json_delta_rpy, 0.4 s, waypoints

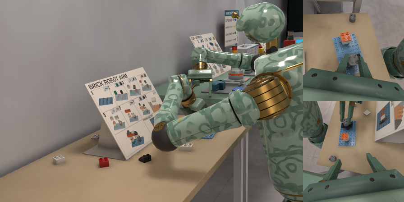R 525 -280 882, -19 54 -82, 94 34 0, 77. L 446 -88 821, -24 -55 -80, -92 40 0, 30. Base. Camera -26 1174 1230, 47 -85 -23, -88 -48 -5

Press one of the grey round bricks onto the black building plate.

{"right": {"position": {"x": -0.2, "y": 0.2, "z": 0.2}}, "left": {"position": {"x": -0.1, "y": -0.1, "z": -11.4}, "rotation": {"roll": 0.0, "pitch": -0.1, "yaw": 0.0}, "grip": 0.19}, "base": {"forward": -0.1, "left": 0.1, "turn_left": 0.0}}
